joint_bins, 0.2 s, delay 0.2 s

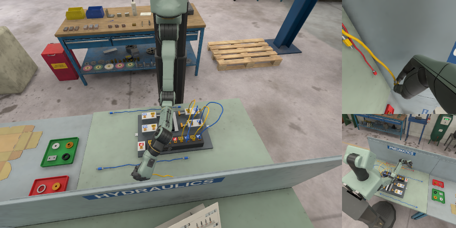R joints 0 35 75 -37 -65 -17, 812 -142 179, 6 -73 -68, 100 6 2, 0, tips 18 43 148, 22 69 150, 9 54 76, -14 52 67. Torso joints 685. Base. Camera 1076 64 1033, -62 -4 -79, -5 100 -1

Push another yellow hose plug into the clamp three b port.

134 139 140 134 108 112 0 128 128 128 128 128 128 128 128 128 128 128 128 128 128 128 128
